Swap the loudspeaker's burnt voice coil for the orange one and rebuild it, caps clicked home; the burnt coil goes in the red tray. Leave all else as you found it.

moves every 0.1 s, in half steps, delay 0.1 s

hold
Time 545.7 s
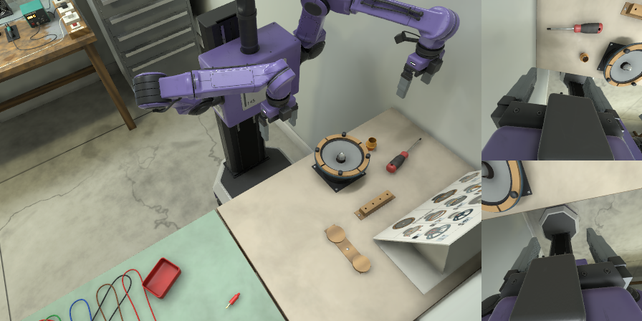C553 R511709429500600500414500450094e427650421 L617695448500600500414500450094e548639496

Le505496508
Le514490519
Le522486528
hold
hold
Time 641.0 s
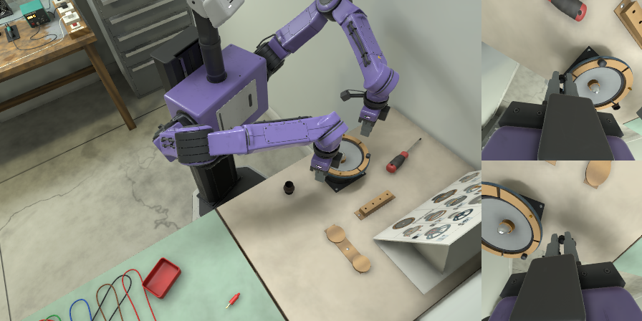C553 R544723392500600500457500410013e462657377 L579723432501600500451500413013e562653513

R580508527498466498500 L424502520500458502500e468468519
R560518521498474498500 L438514517500466502500e477476512
R539522511498484498500 L455522510500474500500e486486505
R518518506500492498500 L475520506e494494499
R506510501 L490510501500494500500
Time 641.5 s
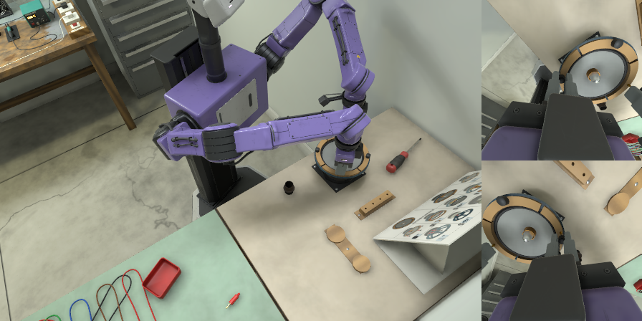C553 R556726397500600500475500403013e474663382 L567726436500600500474500403013e557648516

hold
hold
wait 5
L498500500
R500502500 L498502498
R500506500 L498506498
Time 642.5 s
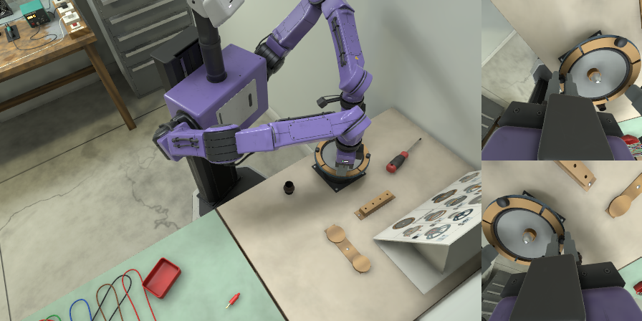C553 R556726397501600500475500403013e474663382 L566726436500600499474500403013e557648516

R500512500 L498512498
R500516500 L498516500
R500518500 L500516500
R500520502 L500518500
R500522500 L500520500
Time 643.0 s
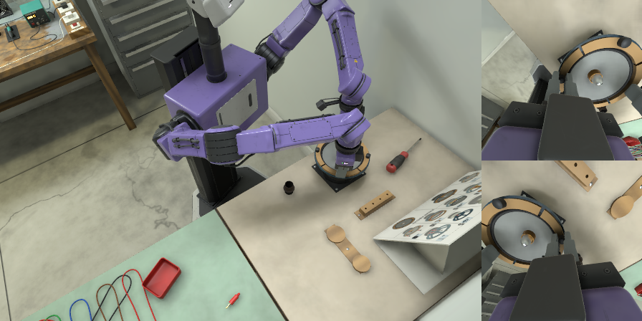C553 R556729397501600500475500403013e474664381 L566729435500600499474499403013e557648515

R500526500 L500526500
R500532500 L500534500
R500534500
hold
R500522500 L500520500
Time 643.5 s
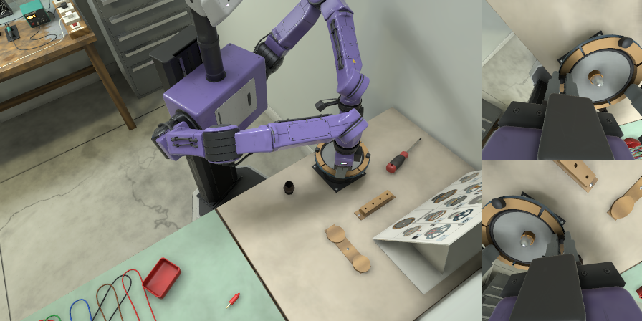C553 R556729397503600499475500403013e474664381 L566730435502600498474499403013e557648515

R500512500 L500510500
R500502500 L502502500
R500496500 L502496500
L500494498
R500494500 Le504502500
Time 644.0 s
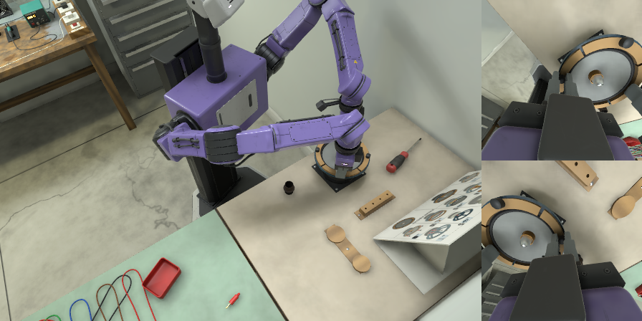C553 R556730397500600500475500403013e474664382 L566730435500600500474500403013e557648515

hold
L500494500
hold
L500494500
R500496500500500500529 L500494500500500500529
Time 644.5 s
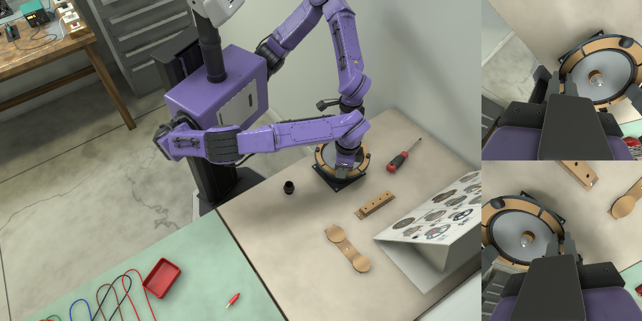C553 R556729397500600500475500403013e474664382 L566730435500600500474500403013e558649515

hold
hold
hold
R498498500 L500500500
R494480499500496498500e489498491 L500492500
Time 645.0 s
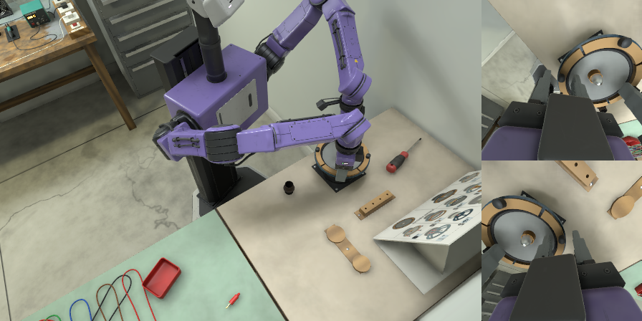C553 R556729397500600500475500403042e474664382 L566729435500600500474500403042e558648515

R484464501501492494500 L498480500
R464466501501482488500 L500468500
R442478501501472484500 L500460502
R428490502502466480500 L502454504
R423496503504464480500 L503450510
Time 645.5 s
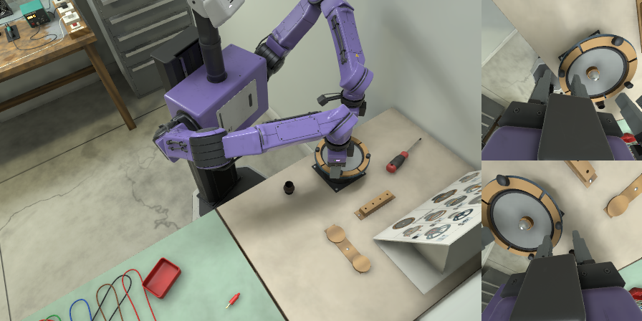C553 R547723397510600501490502401042e461660374 L566722436500600500474499403042e555647517

R423500505504464480500 L508450519
R423504505504462480500e405522440 L514454529e495500534
R423508505502462480500e404532444 L519464540e508514543
R425514504502464480500 L522474544e520526550
R429524504504464480500 L522486546e524532548
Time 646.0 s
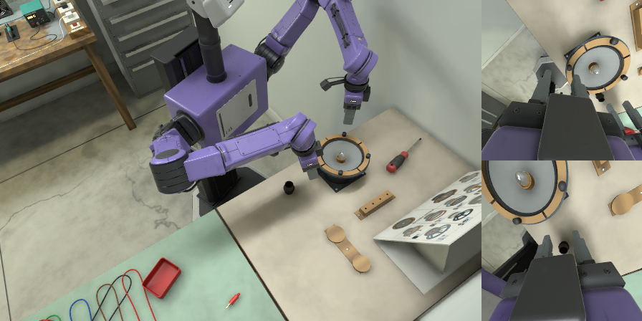C553 R530724398525597508520503402042e439664361 L570712442500600499474499403042e555648525

R433532504504464480500 L522494544e524536544
R441546505504464480500 L519498538e521534538
R453556504502464482500 L516500529e518528530
R472556504501470486500 L510500523e514522523
R486550503501478488500 L509500517e511518517
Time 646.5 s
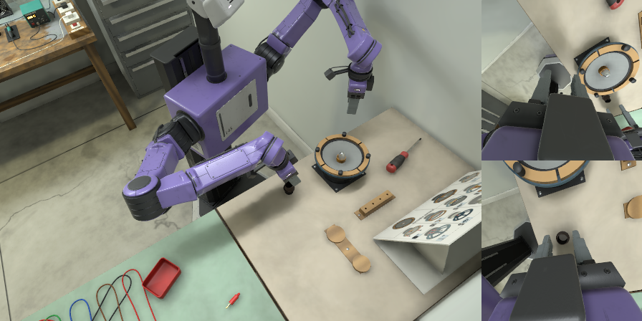C553 R518734399535592519546500411042e423677353 L573711450500600499474499403042e560655534

R494532501 L505500510e507512509
hold
R500502500500498500500
R500500500
hold
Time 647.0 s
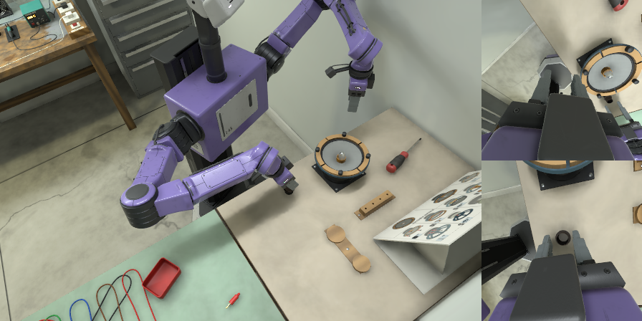C553 R517738399537590521551499414042e421681352 L574711452500600500474500403042e561657535

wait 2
R500518500 L500500500
R500534500502502502500
R500542500
R500536500
hold
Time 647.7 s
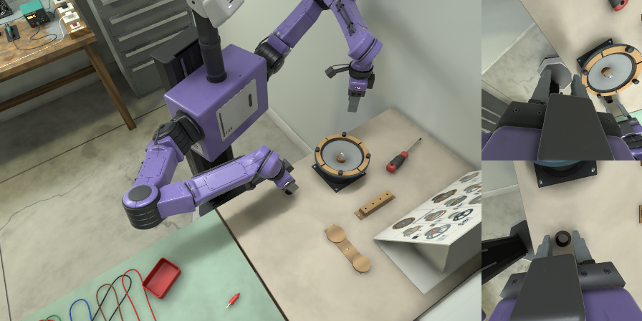C553 R517744399536591522550501413042e422682351 L574711452500600500474500403042e561657535

R500510502
hold
R500500500500500500483
hold
hold
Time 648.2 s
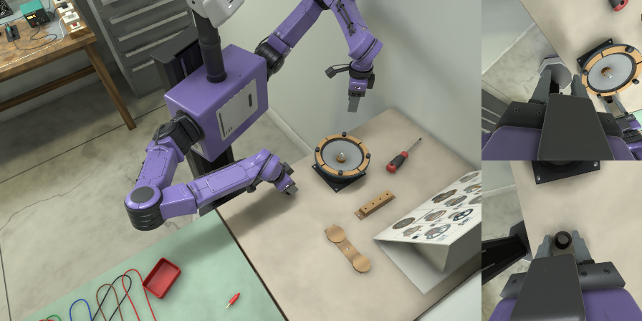C553 R517746399536591522550501413028e423683351 L574712452500600500474500403042e561657535

hold
R500496500500500500497
R500478500
R496454498500502500497
R477432484500506500497
R453424468500508500497e429500510
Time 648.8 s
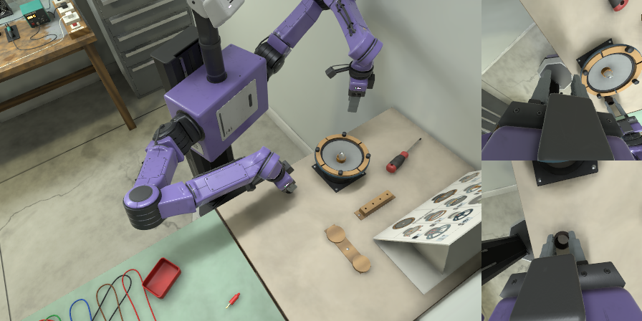C553 R517741399536591521549501413028e420680352 L574712452500600500474500403042e561657535

R426440449500510500497e399528511
R407462438500512500497
R398484431500512500497
R396494429500512500497
R396500429500512502497
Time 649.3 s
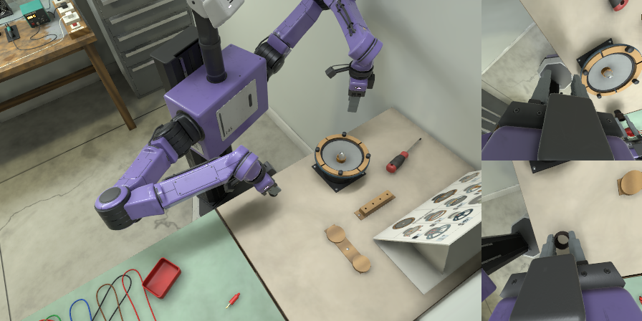C553 R499730386539590518542500409028e394691357 L574711452500600500474500403042e561657535

R394502429500512502497
R394504429500512502497
R394504429500512502497
R394504427500512502497
R394502427500512502497
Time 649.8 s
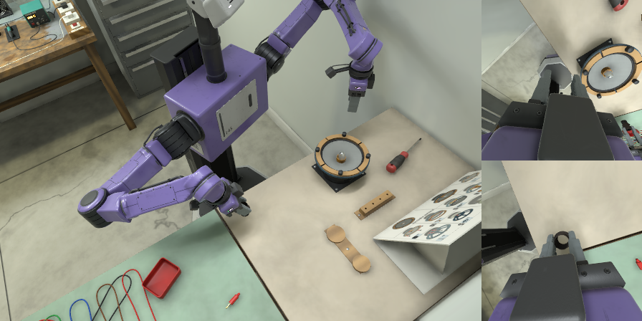C553 R476730370541590514533500406028e374712372 L574711452500600500474500403042e561657535

R392502426500512502497
R392502426500512502497
R392504426500512502497
R394504427500512502497
R394502427500512502497
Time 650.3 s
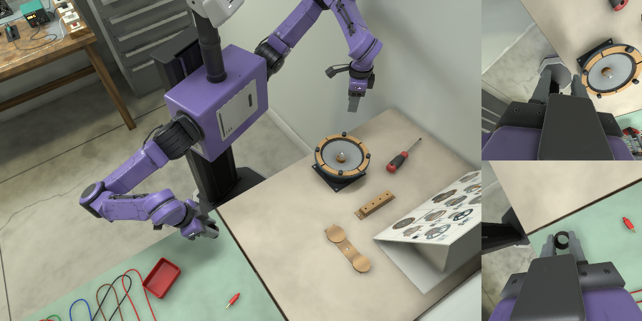C553 R452730353543590511524500403028e366723386 L574711452500600500474500403042e561657535

R392502426500512502497
R392502426500512502497
R394504427500512502497
R398508429500512502497
R405514436498512502497
